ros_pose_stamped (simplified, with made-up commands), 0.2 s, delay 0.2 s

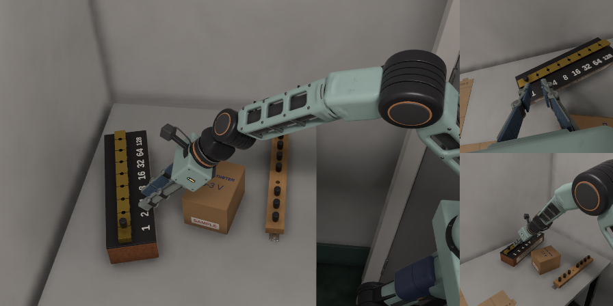R 728 -50 956, 66 3 -75, 5 -100 0, 26. Base. Camera 472 706 1907, 7 -69 -72, -99 -10 0
pose: {position: {x: 0.7278, y: -0.0499, z: 0.9563}, orientation: {x: -0.934, y: -0.023, z: -0.356, w: 0.009}}
gripper: {position: 0.0259}
base: {forward: 0.0000, left: 0.0000, turn_left: 0.000}

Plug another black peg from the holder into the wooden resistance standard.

pose: {position: {x: 0.6503, y: -0.1105, z: 0.9750}, orientation: {x: -0.932, y: 0.011, z: -0.362, w: -0.003}}
base: {forward: -0.0001, left: 0.0000, turn_left: 0.000}
